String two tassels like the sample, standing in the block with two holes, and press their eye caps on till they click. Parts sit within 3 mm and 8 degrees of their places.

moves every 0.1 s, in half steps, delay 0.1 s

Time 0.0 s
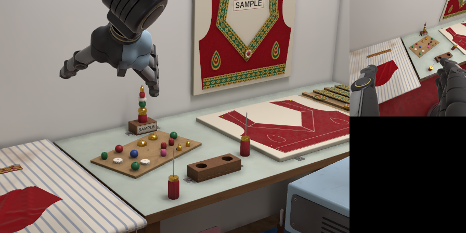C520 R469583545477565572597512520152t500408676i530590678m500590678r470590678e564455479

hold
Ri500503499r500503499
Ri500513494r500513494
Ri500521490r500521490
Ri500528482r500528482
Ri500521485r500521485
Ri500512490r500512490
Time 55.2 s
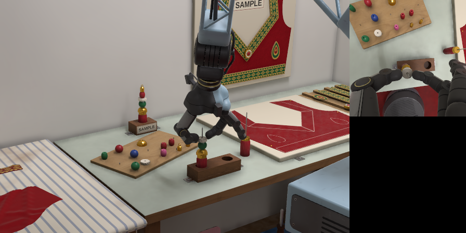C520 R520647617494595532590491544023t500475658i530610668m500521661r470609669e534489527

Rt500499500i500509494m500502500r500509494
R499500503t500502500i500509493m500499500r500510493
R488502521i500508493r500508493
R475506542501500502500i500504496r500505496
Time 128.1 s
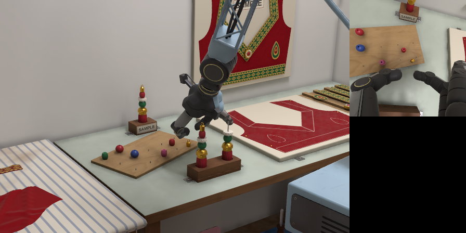C520 R511658657476584550579487560025t500475658i530617664m500523660r470624657e549509558

R443530554514502507500e413572487
R455518542511502504500i500506495e447552493
R469510529i500506495
R483502516
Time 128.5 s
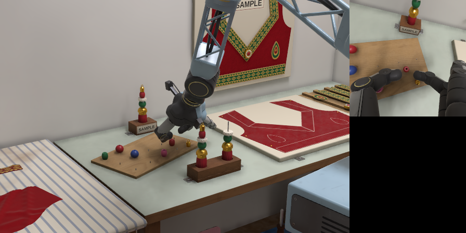C520 R500664667474578556580485558025t500475658i530616664m500523660r470624657e539520559

R494502507503500501500i500505496
Ri500505496
Ri500505496
Ri500505496
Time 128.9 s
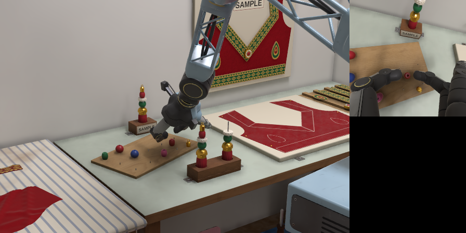C520 R498664668473578557580485558025t500475658i530621660m500523660r470624657e538521558

hold
hold
R504514505
R510530507i500502498
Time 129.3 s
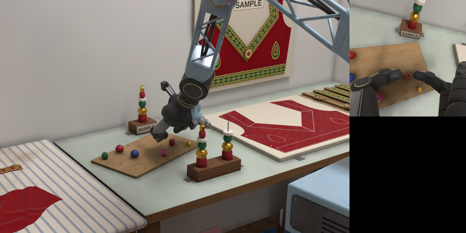C520 R498664668473578557580485558025t500475658i530623658m500523660r470624657e538521558

R509538505
R505532502
R500516500
R500506500i500503497
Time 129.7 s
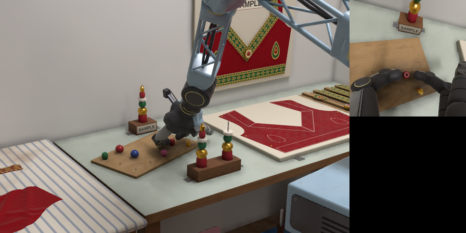C520 R500671669473578557580485558025t500475658i530623659m500523660r470624657e536527560

hold
Rt500501500i500502498m500498500
Rt500504500m500495500
hold
Rt500504500m500495500
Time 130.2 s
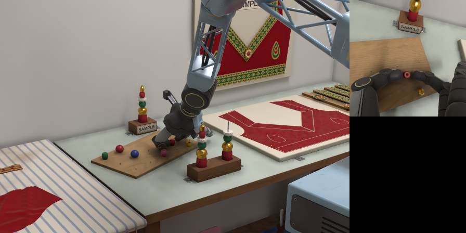C520 R500671669473578557580485558021t500477658i530622660m500521660r470624657e536527560

Rt500503500m500495500
Rt500503500m500495500
Rt500499500m500499500
Rt500501499i500502498m500497498r500498502
Rt500503498i500498502m500494496r500493506
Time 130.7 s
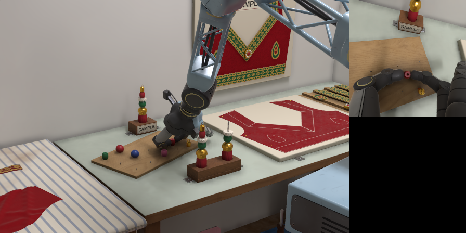C520 R500671669473578557580485558014t500479658i530622660m500517661r470624657e536527560

Rt500502498i500493505m500496497
Rt500503499i500493506m500496499r500492506
R500496500r500492506
R500490500i500499501r500492506
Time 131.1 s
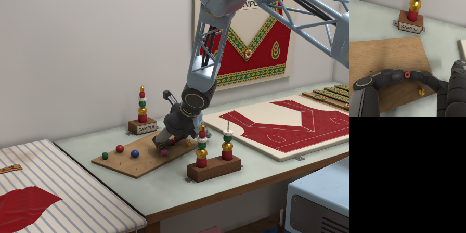C520 R500671669473578557580485558013t500479657i530614666m500516659r470618663e536527560

R500480500t500502499r500492505
R504470498m500496498r500492505
R512460488
R524452476r500495503
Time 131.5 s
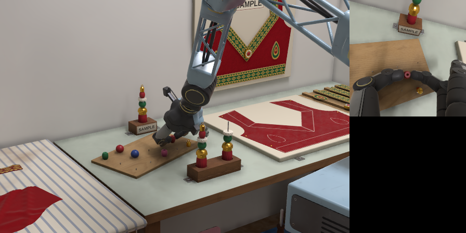C520 R500667669473578557580485558013t500480657i530613667m500516660r470607670e538522559

R541442460e509432467
R554432449i500499500e514418458
R562428443t500503499i500498501m500495498r500496502e521414455
R565432440t500504498i500498502m500494497r500494503e528416455
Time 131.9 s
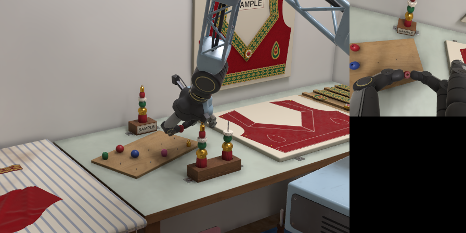C520 R509654660473577557580485558013t500479657i530611668m500516660r470603672e541506550

R566436437i500493504m500493496r500494503e531420453
R570438436t500505498m500492496r500495502e536422453
R570446436i500498502m500491496e535430456
R567456439r500497501
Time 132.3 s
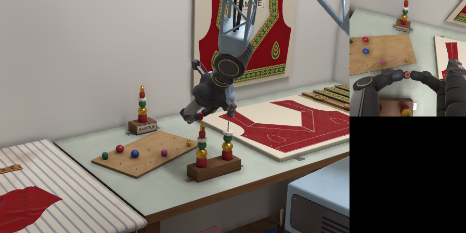C520 R524640647473577558580485558012t500480657i530601674m500515659r470597675e547490540

R552472450t500506497
R537484466i500504497
R521496479
R509500491t500504499m500494498
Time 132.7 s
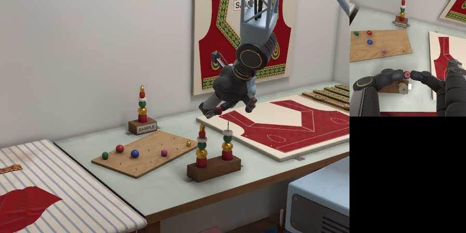C520 R533635638473577557580485558011t500480657i530606671m500515659r470595676e550484536

R503500497t500502499i500504497m500496499r500501500
R500500500499500498500i500507495r500504499
R500500500i500508494r500505498
Rt500503499i500509494r500505498
